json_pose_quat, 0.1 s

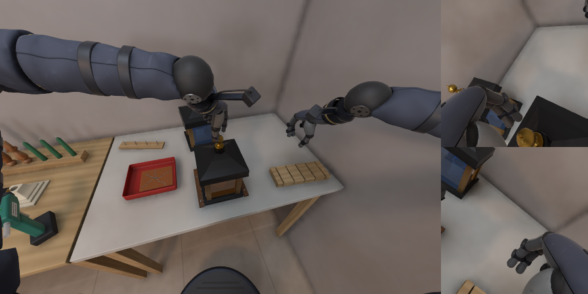R 523 -264 244, 0 0 -100, 97 26 0, 40, tips 15 19 124, 24 74 125, 6 74 125, -10 41 66, -21 39 60. L 489 5 296, 0 0 -100, -97 26 0, 36, tips 15 -21 124, 24 -72 125, 6 -72 125, -10 -40 66, -22 -39 60. Base. Head 0 45. Camera 132 0 590, 71 0 -70, 0 -100 0
{"right": {"position": [0.523, -0.264, 0.244], "rotation": [0.001, 0.607, 0.794, 0.003], "gripper": 0.040, "thumb": [0.015, 0.019, 0.124], "index": [0.024, 0.074, 0.125], "middle": [0.006, 0.074, 0.125], "ring": [-0.010, 0.041, 0.066], "little": [-0.021, 0.039, 0.060]}, "left": {"position": [0.489, 0.005, 0.296], "rotation": [0.001, 0.609, -0.793, 0.001], "gripper": 0.036, "thumb": [0.015, -0.021, 0.124], "index": [0.024, -0.072, 0.125], "middle": [0.006, -0.072, 0.125], "ring": [-0.010, -0.040, 0.066], "little": [-0.022, -0.039, 0.060]}, "base": [0.000, 0.000, 0.000], "head": [0.001, 0.782]}

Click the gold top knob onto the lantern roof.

{"right": {"position": [0.522, -0.264, 0.244]}, "left": {"position": [0.489, 0.005, 0.286], "middle": [0.006, -0.073, 0.125], "little": [-0.021, -0.039, 0.059]}, "head": [0.002, 0.783]}
